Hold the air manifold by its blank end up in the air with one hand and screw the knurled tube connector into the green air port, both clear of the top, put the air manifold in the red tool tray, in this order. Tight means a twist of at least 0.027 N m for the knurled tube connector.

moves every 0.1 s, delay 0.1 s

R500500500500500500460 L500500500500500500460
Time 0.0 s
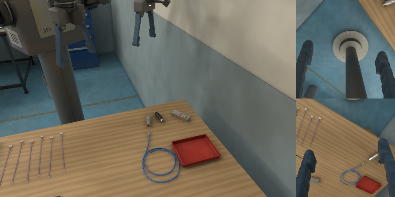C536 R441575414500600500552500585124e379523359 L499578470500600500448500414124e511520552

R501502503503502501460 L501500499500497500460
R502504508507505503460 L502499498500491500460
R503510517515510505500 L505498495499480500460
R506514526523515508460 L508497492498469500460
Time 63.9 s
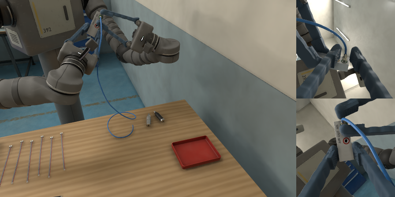C536 R456552422511473596584554506027e366575358 L463540418412454491543413525018e476601487

hold
hold
hold
hold
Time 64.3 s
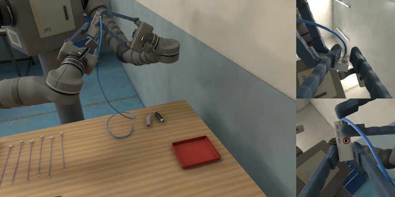C536 R456552422511474596584554506027e366575358 L463540418412454491543413525018e476601487

R500499500 L500500500500500499500
R499497500499501506500 L500500500501499493500
R496495500498502513500 L499500500503498486500
R493492501496505523500 L499500500505495474500
R491488501494506532500 L499501500506493464500
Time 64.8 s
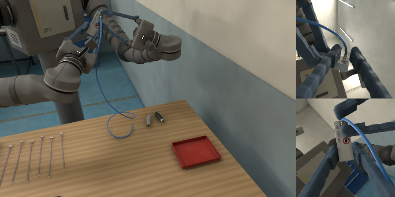C536 R455551422514476596578562504027e361571356 L463540418408463489533409524018e482596489

R490486501493507538500e462455488 L500502500507492457500e547448514
R491484501492508540500 L500503500508491455500
R493483501492508540500 L501503499509491454500
R495482502492508540500 L501503500508491454500
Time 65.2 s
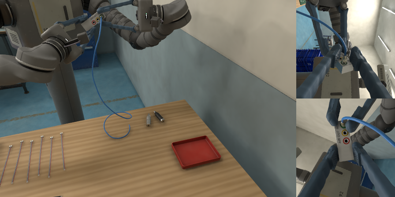C536 R452546422530495595543590491027e349555352 L462541418403514479482403515018e497576494

R498482503493508540500 L502502500508491454500
R499482503493508541500 L502502500508491454500
R502482504493508540500 L503502500508491454500
R504483504493507539500 L503502501508491457500
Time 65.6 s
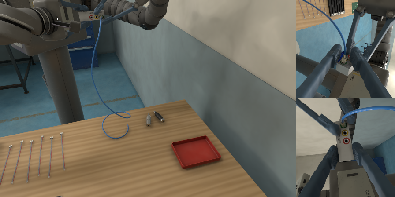C536 R451540423535521592494598480027e348539352 L463542418429566474432427501018e505551497

R505486503494506532500 L503501501506493464500
R504490502495505523500 L502500500504495474500
R503494501497503513500 L501499500502497485500
hold
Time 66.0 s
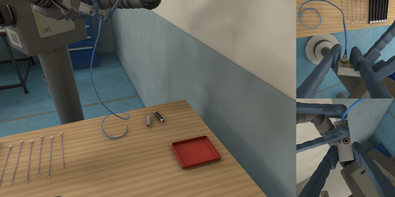C536 R453535424530540587457587475027e354528353 L464542418464590476408461490018e504534497

hold
hold
L500500500
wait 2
L500500500501500500490
hold
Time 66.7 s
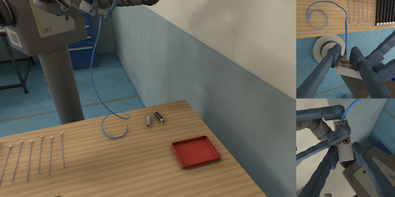C536 R453535424529541586455586474027e354528353 L464542418467591476407464489018e504534497

hold
hold
hold
L500500500
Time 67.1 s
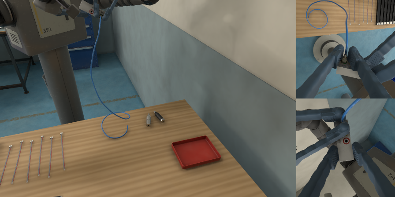C536 R453535424529541586455586474027e354528353 L464542418467592476407464489008e504533497

R500501500500500499500 L500500500499500501500
R499502500501499496500 L500500500499501505500
R498504499502498491500e491508498 L500500500498502511500
R497507498504497483500 L499499500497504519500
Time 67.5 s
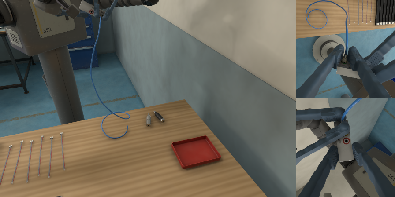C536 R453535424530540587458587475027e353529353 L464542418464590476409461490008e505536497

R496510497505496477500 L499499499495505526500
R496512497505495473500 L499499500494506531500e499553498
R497513496505494471500 L499499500494506533500
R498514496505494471500 L499498500494506534500
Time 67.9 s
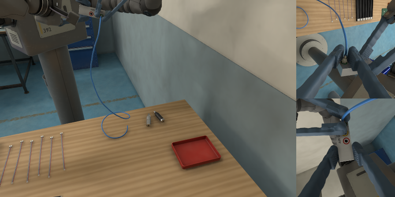C536 R452538424534525591486597479027e348540352 L463542418436572474425434499007e505553497

R499514496505494470500 L499498500494507534500
R500514497506495470500 L500498501494507534500
R501514497506494470500 L500498501494507534500
R502513497506494470500 L501498501494507534500
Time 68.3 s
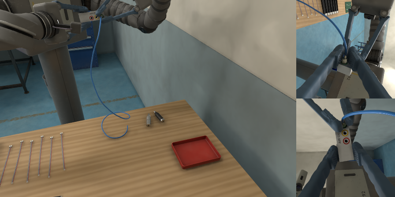C536 R452543423533506594523596486027e348552352 L463541418411538475459409510007e500572495

R503513498506494470500 L501498501494507534500
R505512498506495470500 L501498500494507534500
R506512499506495470500 L501498500494506534500
R507511499506494470500e529530508 L501498500494506534500
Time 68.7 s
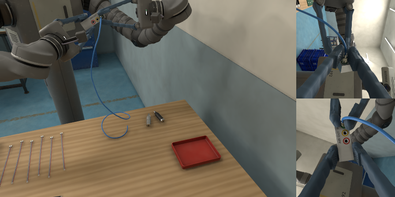C536 R453548422525488596557582495027e354564354 L463541418402497482500402519008e490588492

R508510500505494471500 L501498501494506533500e458539486
R507507501504496477500 L501499501495505527500e462531487
R506505501503497483500 L501499501497504519500
R503502501502499490500 L500499500498502511500
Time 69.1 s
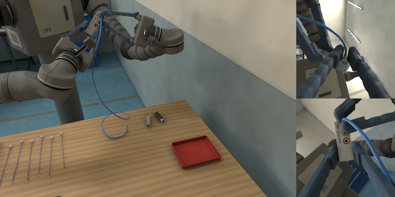C536 R456551422513476596580559504027e364573357 L463540418409460490537410525008e477599487

hold
L500500500500500501500
hold
hold
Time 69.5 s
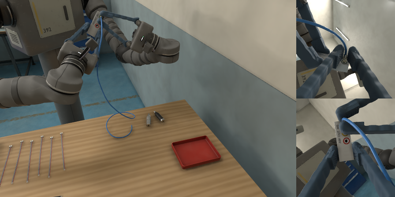C536 R456552422511474596584554505027e365574357 L463540418412453492543413525008e475601487

hold
hold
hold
hold
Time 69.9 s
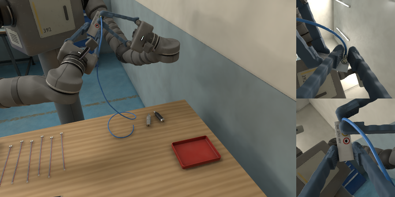C536 R456552422511474596584554505027e365574357 L463540418412454491543413525008e475601487

hold
hold
hold
L500500500500500500510
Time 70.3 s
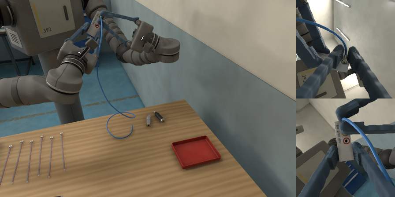C536 R456552422511474596584554505027e365574357 L463540418412454491543413525008e475601487

hold
hold
hold
hold
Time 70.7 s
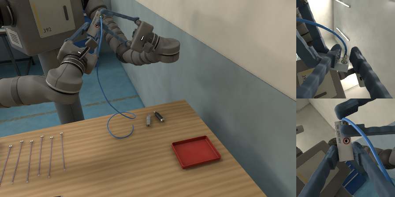C536 R456552422511474596584554505027e365574357 L463540418412454491543413525018e475601487

R498499500499500504500 L500500500501499495500
R496497500498502510500 L500501499502498488500
R494492500496504520500 L499501499504496476500
R491489500495506530500 L499502500506494466500
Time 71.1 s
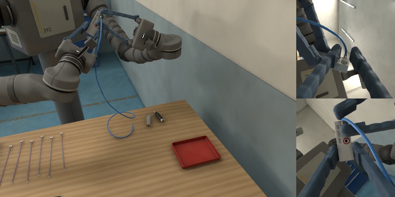C536 R455551422516477596577563502027e362571356 L463540418407466489531408524018e481596489

R490486500493507536500 L499502500508492458500
R490485501493508539500 L500502500508491455500
R493483502493508540500 L501503500508491454500
R495482502493508541500 L502503500508491454500e532436511
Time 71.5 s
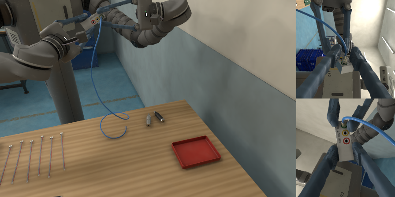C536 R452546422530497595540591490027e349556352 L463541418404519478478404514018e497577494

R497481503493508541500 L502503500508491454500
R499482503492508540500 L502502500508491454500
R502482503492507540500e508451502 L502501500508491454500
R504483504493507539500e516451504 L503501501508491456500
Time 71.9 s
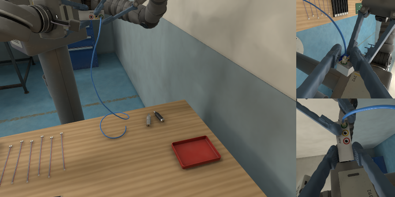C536 R451539423534523591491597479027e348540352 L463542418432569474429430500018e505553497

R505486503494506533500 L503500500507492463500
R504489503495505525500 L503500501505494472500
R503494501497504515500 L502500500503497483500
hold
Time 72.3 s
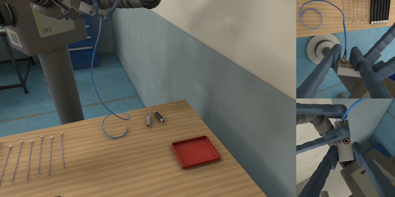C536 R453535424529540587458587474027e353528353 L464542418465591476408462490018e504535497

hold
hold
hold
hold
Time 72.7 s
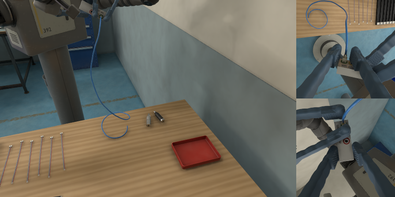C536 R453535424530540586456586475027e353527353 L464542418467591476407464489018e504534497

L500500500500500500490
hold
hold
hold
hold
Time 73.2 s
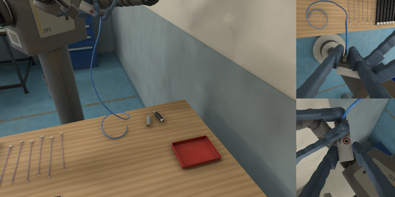C536 R453535424530540587456586475027e353527353 L464542418467591476407464489008e504534497

R499501500501499497500 L500500500499500503500
R498502499501498493500 L499500500498501508500
R497506498503497486500 L499500500497503517500
R496509498504496479500 L499500500496505525500
R496512497505495473500 L498500500495506530500
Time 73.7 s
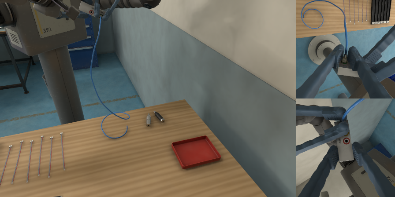C536 R452536424532535588467591476027e350533352 L464542418455586475413452492008e505542497

R497513496505494471500 L498499500494506532500
R498513496505494470500 L498498500494507533500
R499514496506494470500 L499498500494507534500
R500514497506494470500 L500498500494507534500
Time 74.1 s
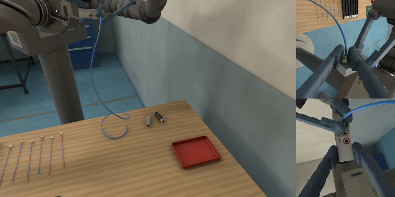C536 R451540423535517592503598481027e347545352 L463542418424559474438422503007e504561497

R501514497506494471500 L500498501494506534500e481553492
R502513498506494471500 L501498501494506534500
R503513498506495470500 L500498501494507535500
R504513498506495470500e518531504 L501498500494507534500
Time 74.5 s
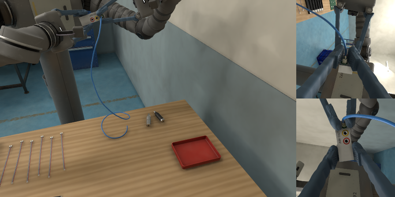C536 R452545422530498595539591490027e350558352 L463541418405521477476404514007e496579494

R506512498506495470500 L501498500494507534500
R507511499505494470500 L501498501494506534500
R508510500505494470500 L501498501494506534500
R507508501505496475500 L501499501495505529500
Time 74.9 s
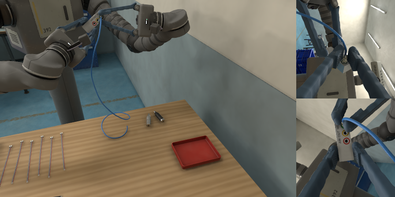C536 R454550422519482596570571500027e360568355 L463540418403478485518404522008e484594490

R506506501504497481500 L501499500496504522510
R503503501502498488500 L501499500498503513500
R502501500501499494500 L501500500
hold
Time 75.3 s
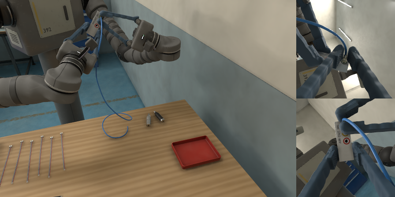C536 R456552422510474596584554506027e366574357 L463540418412454492543413525012e476600487

hold
R499499500499501504500 L499500500501499495500
R497497500498502510500 L499500499502497488500
R493493501496504520500 L499500500504495477500e528476507
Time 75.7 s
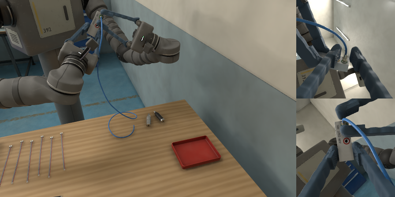C536 R456552422511474596583556505027e364573357 L463540418411456491541412524018e478599488

R491489501494506529500 L498502499506494467500
R490486501493507536500 L499502500507492459500
R491484501493508539500 L500503500508492455500
R493483501493508540500 L501503500508491454500
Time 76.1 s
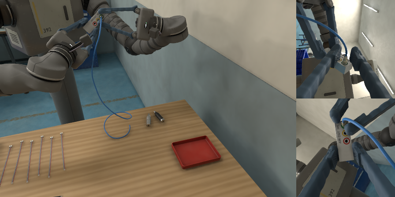C536 R453548422525488596558581495027e352561353 L463541418402496482501402519018e493584493

R494482502493508541500 L501503500508491454500
R496482502493508541500e488450498 L502502500508491454500
R499482503492508541500 L503502500508491454500
R502482503492508540500 L503502500508491454500
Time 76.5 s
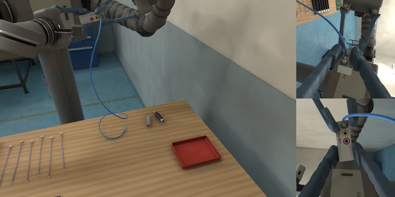C536 R451542423534512593511598483027e347544352 L463542418418551475446416506018e504560497

R504483504493507539500 L503501500508491455500
R504486504494507534500 L502500501507492462500
R504489503495505526500 L502500500505494471500
R503493501497504516500 L502500500503496482500
